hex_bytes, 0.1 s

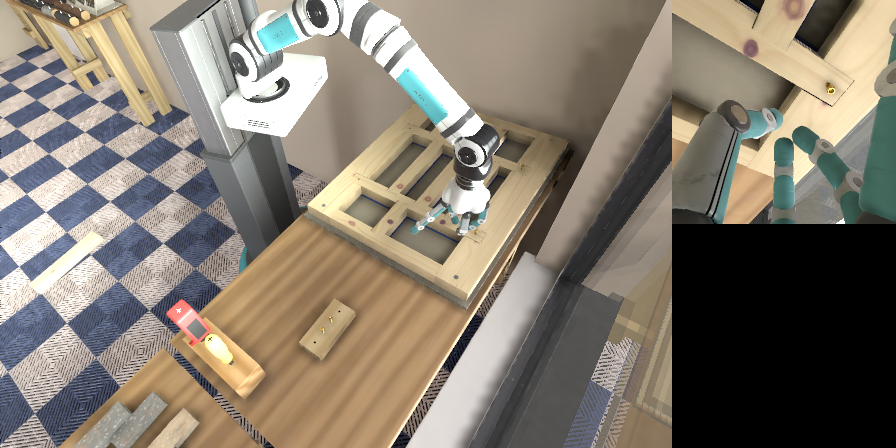R 224 785 616, 0 100 0, 47 0 -88, 15, tips 0 -15 146, 111 -36 131, 9 12 147, -9 13 147, -112 -36 129. Base. Camera 900, -9 77 63, 99 11 0

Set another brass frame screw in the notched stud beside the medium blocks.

7F9803801800800800E7C80080080080080080080080080080080080080080080070E74A800
